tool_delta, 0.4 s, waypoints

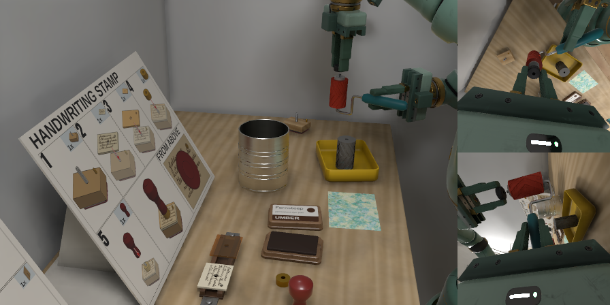R 318 416 1140, -96 0 -29, -1 100 1, 21. L 242 347 1185, -1 100 1, 29 1 -96, 25. Base. Camera 1361, -1 43 90, 100 1 0

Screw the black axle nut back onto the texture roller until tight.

R500500500500500501479 L501500508500500500475 B500499499
